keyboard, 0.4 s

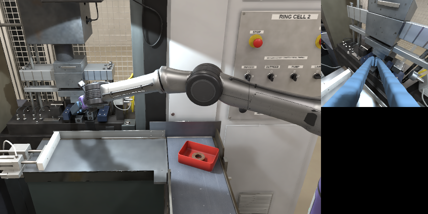R -434 714 1300, -44 55 71, 81 -9 57, 0. Camera 833, 0 47 88, 100 0 0

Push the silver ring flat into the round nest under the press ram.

> d2 r1 s14
